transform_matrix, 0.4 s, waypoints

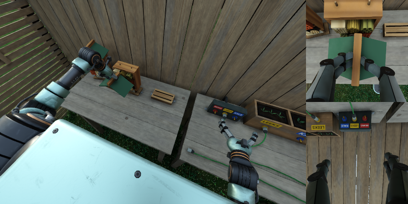R 478 -264 297, 96 -8 -28, 6 100 -7, 126, tips 0 -75 146, 12 74 147, -12 74 147. L 525 490 298, 38 3 -93, -5 -100 -5, 12, tips 0 14 144, 12 -15 146, -12 -15 146. Base. Camera 118 31 841, 52 22 -83, 40 -92 0
right matrix: -0.280 0.061 0.958 0.478 -0.050 0.996 -0.078 -0.264 -0.959 -0.070 -0.276 0.297; gripper: 0.126; thumb: 0.000 -0.075 0.146; index: 0.012 0.074 0.147; middle: -0.012 0.074 0.147
left matrix: 0.926 -0.048 0.375 0.525 -0.064 -0.997 0.031 0.490 0.373 -0.053 -0.926 0.298; gripper: 0.012; thumb: 0.000 0.014 0.144; index: 0.012 -0.015 0.146; middle: -0.012 -0.015 0.146
base: 0.000 0.000 0.000

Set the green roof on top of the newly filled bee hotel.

right matrix: -0.280 0.061 0.958 0.479 -0.050 0.996 -0.078 -0.265 -0.959 -0.070 -0.276 0.297
left matrix: 0.888 -0.054 0.457 0.592 -0.072 -0.997 0.022 0.508 0.455 -0.052 -0.889 0.366; gripper: 0.000; thumb: 0.000 -0.006 0.134; index: 0.012 0.001 0.139; middle: -0.012 0.000 0.139
